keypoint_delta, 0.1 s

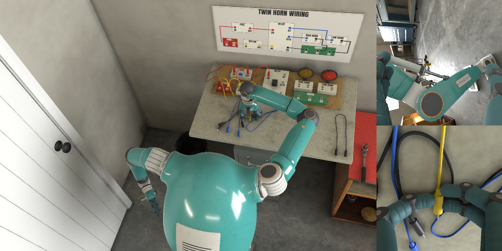R 80 1481 1032, 5 100 0, 98 -5 -18, 6, tips 0 -13 128, 12 9 130, -12 10 130. L -478 1885 702, 40 38 -83, -21 93 32, 126, tips 0 75 145, 12 -74 147, -12 -74 147. Base. Camera 2340, -13 82 56, 99 16 0

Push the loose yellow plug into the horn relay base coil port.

R500499499507500499495500501t500503499i500498500m500497498 L500500500 B500500500
